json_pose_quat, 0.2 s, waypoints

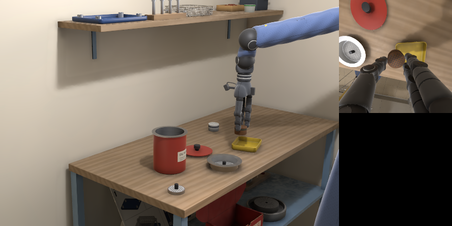R 740 -369 135, 0 1 -100, 21 -98 -1, 45, tips 0 -34 189, 15 35 192, -15 33 192. Base. Camera -293 1249 708, 64 -72 -27, -74 -67 1
{"arm": {"position": [0.740, -0.369, 0.135], "rotation": [0.006, -0.994, -0.107, -0.001], "gripper": 0.045, "thumb": [0.000, -0.034, 0.189], "index": [0.015, 0.035, 0.192], "middle": [-0.015, 0.033, 0.192]}, "base": [0.000, 0.000, 0.000]}

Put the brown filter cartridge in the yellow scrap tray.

{"arm": {"position": [0.729, -0.409, 0.119], "rotation": [0.006, -0.997, -0.078, 0.002], "gripper": 0.030, "thumb": [0.000, -0.030, 0.189], "index": [0.015, 0.034, 0.192], "middle": [-0.015, 0.030, 0.191]}}
